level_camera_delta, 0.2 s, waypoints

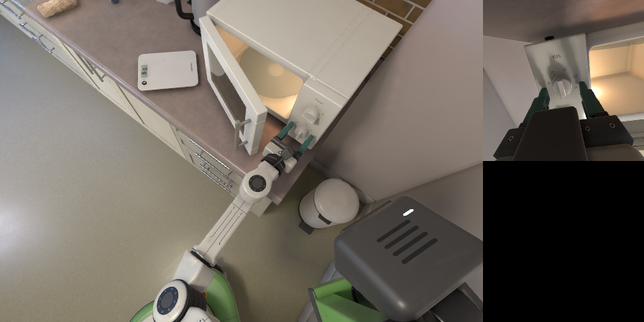R 198 641 339, 62 8 78, -78 0 63, 60. Camera 1659, 3 93 36, 100 -4 0

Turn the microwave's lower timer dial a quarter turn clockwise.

R502510502499500500500
